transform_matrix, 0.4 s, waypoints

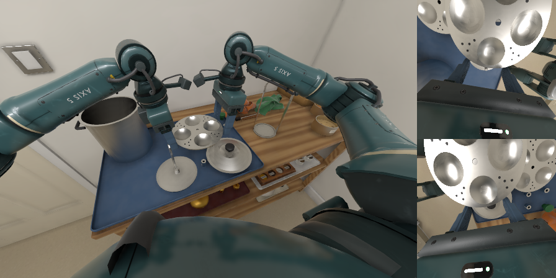R 423 -202 196, 0 13 -99, 100 -2 0, 70. L 424 -38 194, 0 -13 -99, -100 0 0, 70. Base. Camera 105 -31 480, 66 -26 -70, -37 -93 0
right matrix: 0.016 1.000 -0.001 0.423 0.991 -0.016 0.134 -0.202 0.134 -0.003 -0.991 0.196; gripper: 0.070
left matrix: 0.000 -1.000 0.001 0.424 -0.992 0.000 -0.129 -0.038 0.129 -0.001 -0.992 0.194; gripper: 0.070
base: 0.000 0.000 0.000

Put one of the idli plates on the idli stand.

right matrix: 0.011 1.000 0.001 0.419 0.988 -0.011 0.155 -0.124 0.155 -0.001 -0.988 0.196
left matrix: -0.002 -1.000 0.000 0.420 -0.988 0.002 -0.155 0.025 0.155 0.000 -0.988 0.195
